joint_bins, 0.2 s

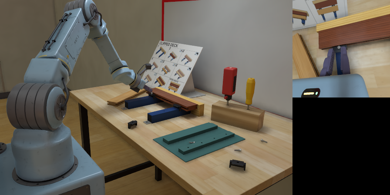R joints -50 52 -15 95 -115 30 -41, 638 359 75, 82 -1 -57, -1 -100 0, 18. Torso joints 518. Base. Camera -52 -665 431, 52 80 -31, 84 -55 0

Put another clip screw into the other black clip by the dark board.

125 122 128 135 128 129 128 63 128 128 128 128
